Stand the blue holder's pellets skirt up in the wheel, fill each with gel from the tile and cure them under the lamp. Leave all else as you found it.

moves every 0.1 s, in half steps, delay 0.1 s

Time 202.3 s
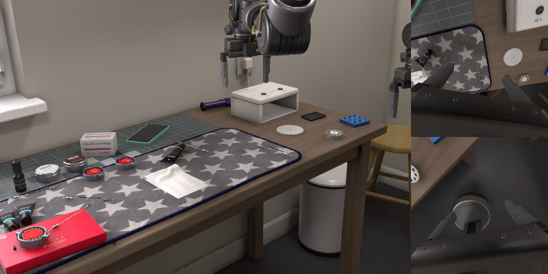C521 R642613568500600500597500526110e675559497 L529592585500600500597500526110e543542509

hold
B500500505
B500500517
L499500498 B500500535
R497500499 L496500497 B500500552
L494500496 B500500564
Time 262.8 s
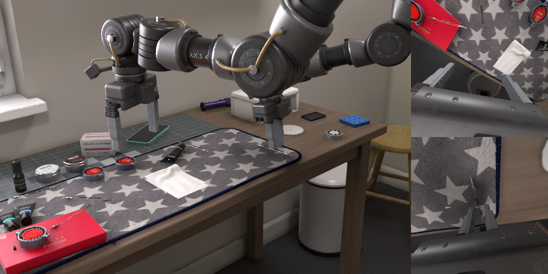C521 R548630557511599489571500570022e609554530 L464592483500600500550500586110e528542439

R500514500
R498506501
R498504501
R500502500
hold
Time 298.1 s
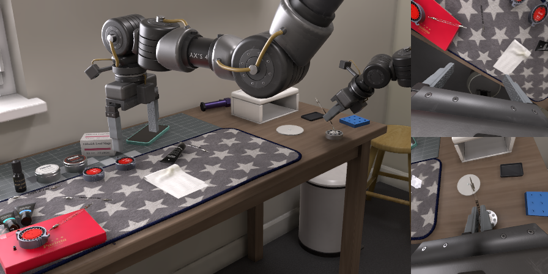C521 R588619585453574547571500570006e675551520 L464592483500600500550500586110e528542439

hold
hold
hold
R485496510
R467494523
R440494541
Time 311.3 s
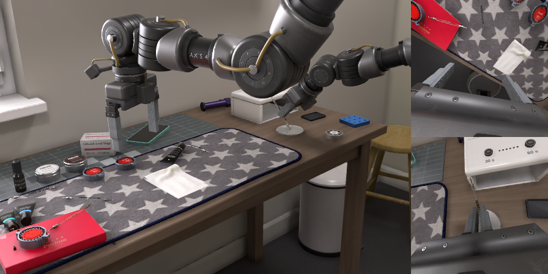C521 R558623606453574548571500570006e645557538 L464592483500600500550500586110e528542439

R502486499
R508470494
R532464480
R559476460
R580488445
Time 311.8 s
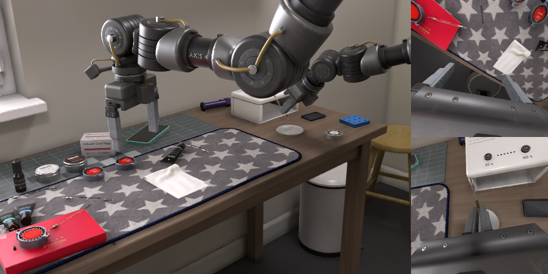C521 R560619604453574547571500570006e648557537 L464592483500600500550500586110e528542439

R585496441
R585500441
R580502445
R562504459
R541508471
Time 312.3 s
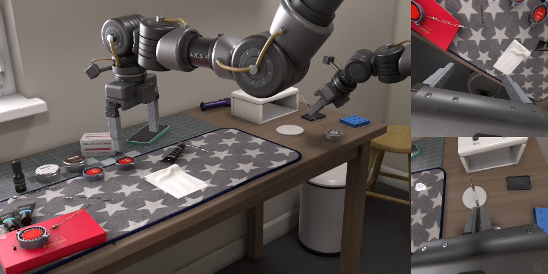C521 R580617590453574547571500570006e668554524 L464592483500600500550500586110e527542439

R518508487
R506506495
hold
hold
hold
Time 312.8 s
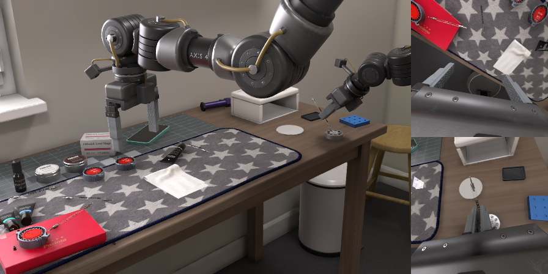C521 R585619587453574547571500570006e673552521 L464592483500600500550500586110e528542439

R500504500
R500508500
R500510500
R500510500
hold
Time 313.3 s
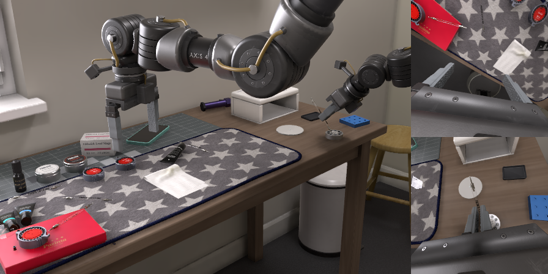C521 R585620587453574547571500570006e672552521 L464592483500600500550500586110e528542439

R500502500
R500490500e508498507
R499480498
R502474490
R503474479
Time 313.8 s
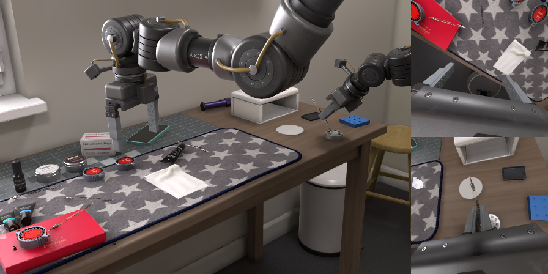C521 R585618587453574547571500570006e673552522 L464592483500600500550500586110e528543439

R504480467
R505486464
R504492476
R502496490
hold
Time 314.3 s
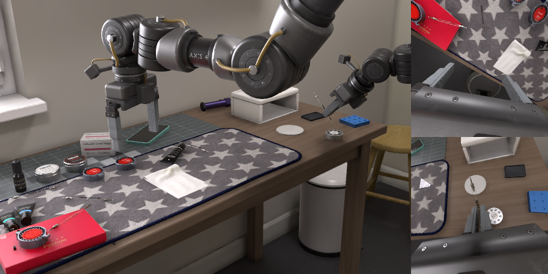C521 R586614580453574548571500570006e676551517 L464592483500600500550500586110e527542439

hold
R498506514
R496514529
R495520536
R495522531
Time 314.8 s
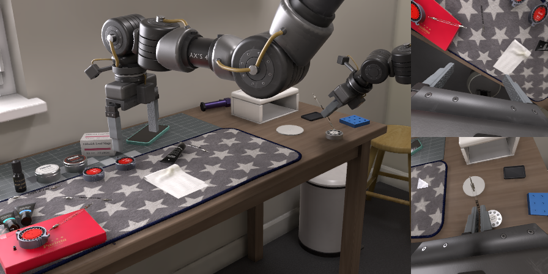C521 R585616584453574548571500570006e675551519 L464592483500600500550500586110e527542439

R498514519
R499506507
hold
hold
hold
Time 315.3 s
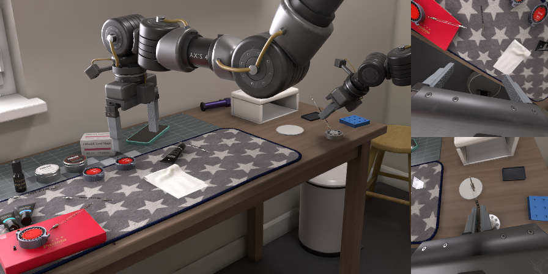C521 R585619587453574547571500570006e673552522 L464592483500600500550500586110e528542439

R500504500
R500510500
R500510500
R500508500
hold
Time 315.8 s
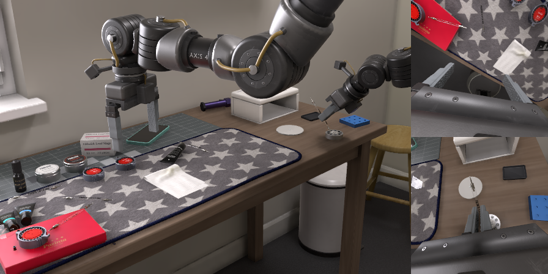C521 R585620587453574547571500570006e673552522 L464592483500600500550500586110e528542439

hold
R500492500
R501480497
R503474488
R503474479
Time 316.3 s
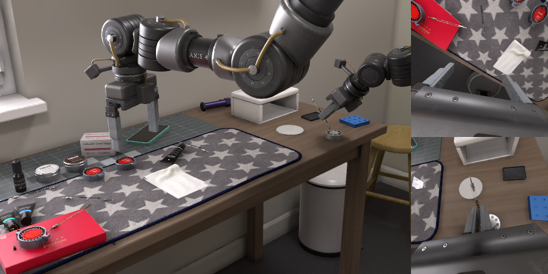C521 R585618587453574547571500570006e673552522 L464592483500600500550500586110e528542439

R504480467
R506486466
R503492474
hold
hold
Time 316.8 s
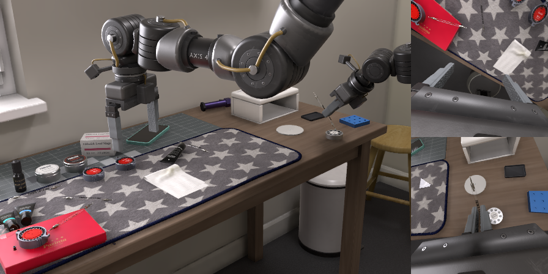C521 R586615580453574548571500570006e676551517 L464592483500600500550500586110e527542439

hold
hold
R494506521
R491512540
R487518551
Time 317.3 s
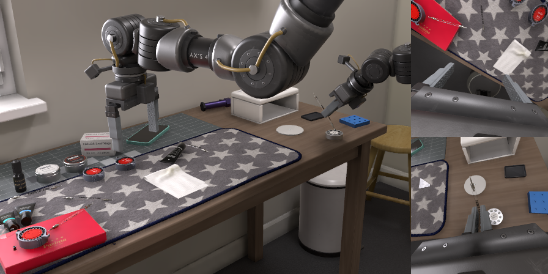C521 R585615582453574548571500570006e675551517 L464592483500600500550500586110e527542439

R489522546
R493516528
hold
hold
hold
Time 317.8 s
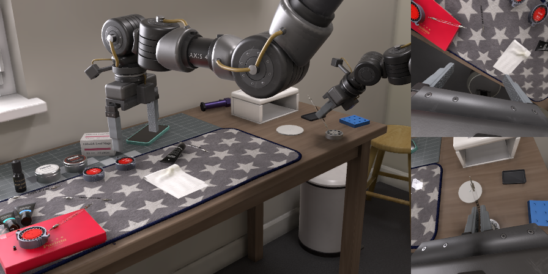C521 R583619590453574547571500570006e672553524 L464592483500600500550500586110e528542439

hold
R500506500
R500510500
R500512500
R500508500
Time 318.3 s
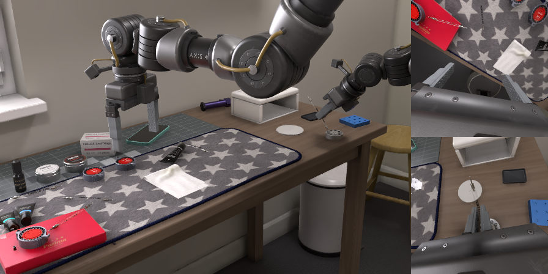C521 R584620590453574547571500570006e672553524 L464592483500600500550500586110e528542439

R500504500
hold
R500492500
R501482497
R504476494
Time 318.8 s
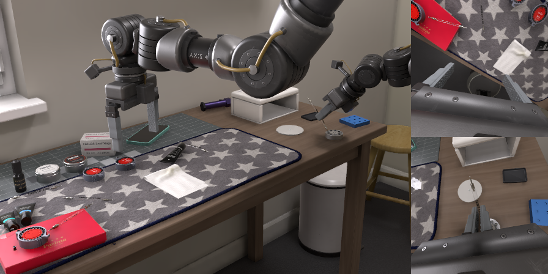C521 R583620590453574547571500570006e671553524 L464592483500600500550500586110e528542439

R505478487
R507482472
R509488460
R510490457
R508492467
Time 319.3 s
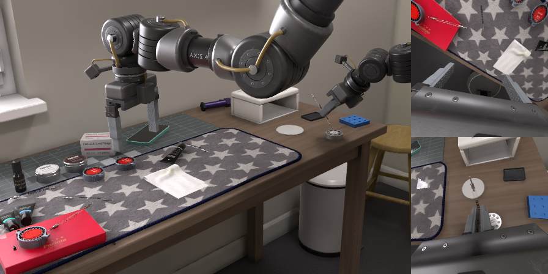C521 R585615584453574547571500570006e674552520 L464592483500600500550500586110e528542439

R504494480
hold
hold
R500502500
hold
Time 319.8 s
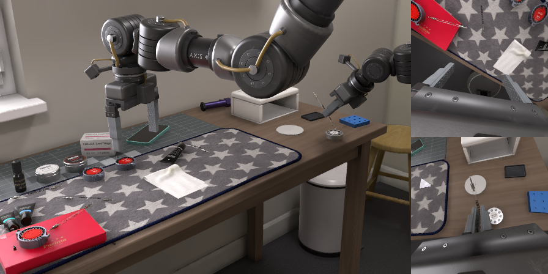C521 R586615580453574547571500570006e676551516 L464592483500600500550500586110e527542439

hold
R507502510
R515506522
R526512536
R532514542
R529516537
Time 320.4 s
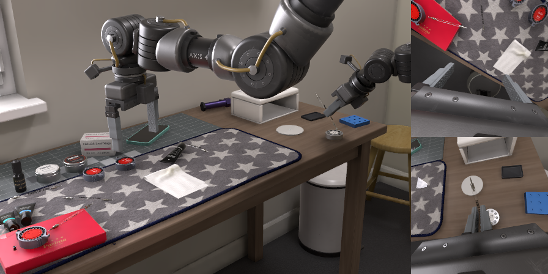C521 R588616584453574548571500570006e677550519 L464592483500600500550500586110e527542439

R519514524
R507510510
R502504504
hold
hold
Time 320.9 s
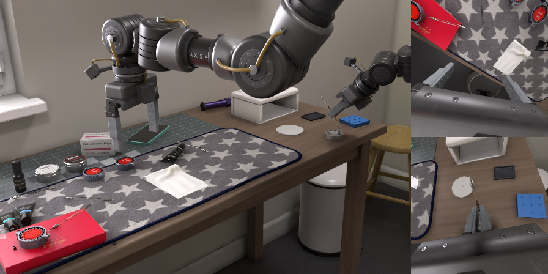C521 R592619589453574547571500570006e679549523 L464592483500600500550500586110e528542439

hold
R500504500
R500510500
R499510498
R499508498
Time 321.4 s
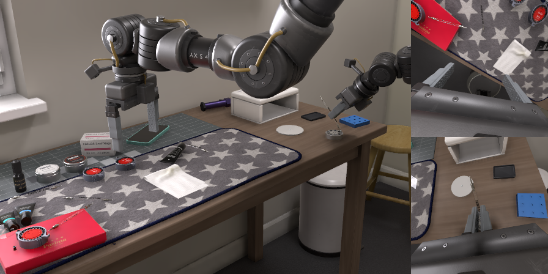C521 R593620589453574547571500570006e679550524 L464592483500600500550500586110e528542439

R500504500
hold
R500490500
R499480498
R496476493
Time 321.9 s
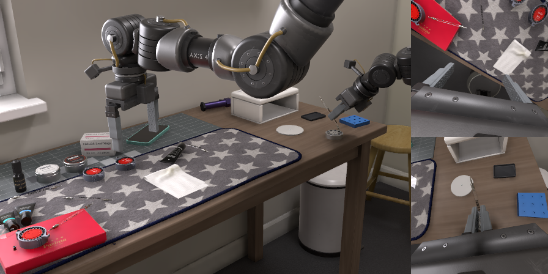C521 R592620589453574547571500570006e678550523 L464592483500600500550500586110e527542439

R490480485
R480482472
R473486462
R470490461
R475494468
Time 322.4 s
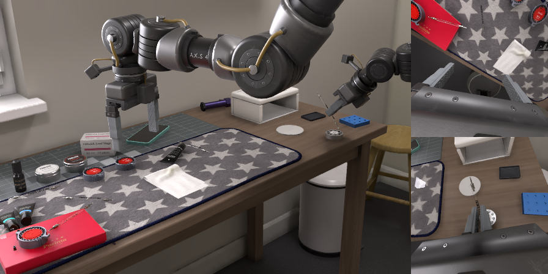C521 R588615583453574547571500570006e678550520 L464592483500600500550500586110e528542439

R487496482
R496498493
R500500500
hold
hold
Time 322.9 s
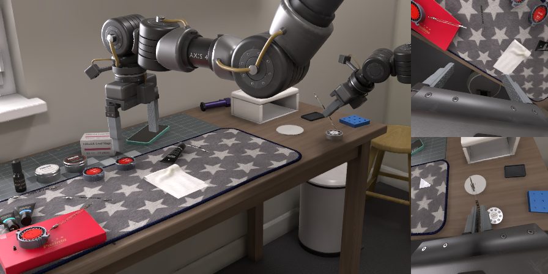C521 R586615580453574547571500570006e676551516 L464592483500600500550500586110e527542439

R484504490492500493500
R465510479483500484500
R438518464473500471500
R421524452464500462500
R408524445457500458500
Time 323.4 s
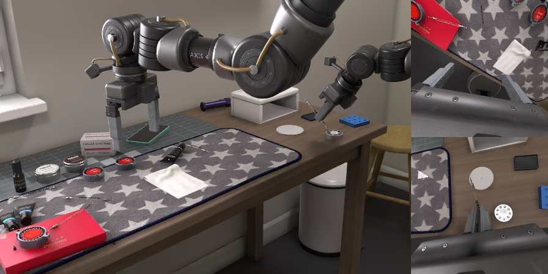C521 R578617575463585537571500570006e668554518 L464591483500600500550500586110e527542439

R405522442454500456500
R405520442453500454500
R409520442456500455500
R416526445460500459500
R428534453465500466500
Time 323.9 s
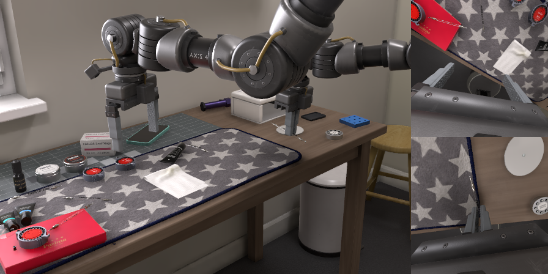C521 R556623562498600502571500570006e630559525 L464592483500600500550500586110e528543439

R456540470478500477500
R481540485488500490500
R498532496
R502518499
hold
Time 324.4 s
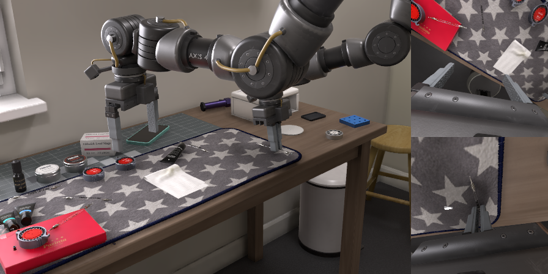C521 R547632556511599488571500570006e608554529 L464592483500600500550500586110e528543439

R501504502500500500513
hold
hold
hold
hold
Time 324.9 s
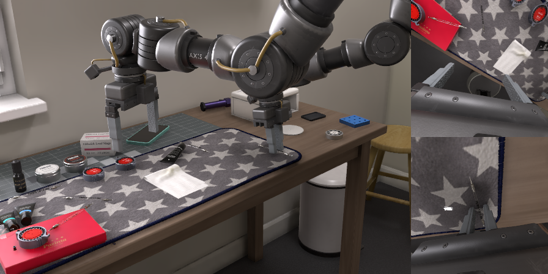C521 R548632556511599488571500570019e607554529 L464592483500600500550500586110e528542439

hold
hold
R512490507507500505540
R528480517515502513540
R559478534527504524540
R581478547537504535540
